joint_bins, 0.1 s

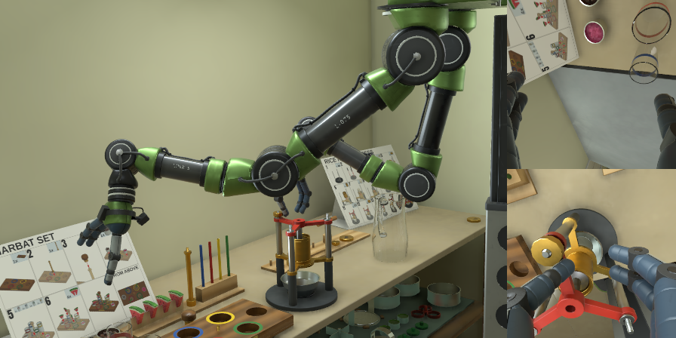R joints -8 6 115 32 -94 135, 502 -106 246, 0 0 -100, -47 -88 0, 34, tips 0 -26 146, 12 26 147, -12 26 146. L joints 20 45 57 -27 -101 -46, 727 505 277, 47 14 -87, -80 49 -35, 126, tips 0 75 145, 12 -74 147, -12 -74 147. Torso joints 752. Base. Camera -213 1584 744, 44 -88 -20, -90 -43 -5

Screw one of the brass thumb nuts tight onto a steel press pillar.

129 128 128 134 122 119 95 128 127 127 128 128 128 128 128 128 128 128 128 128 128 128 255 128 128 128 128 128 128 128 128 128 128 128 128 128
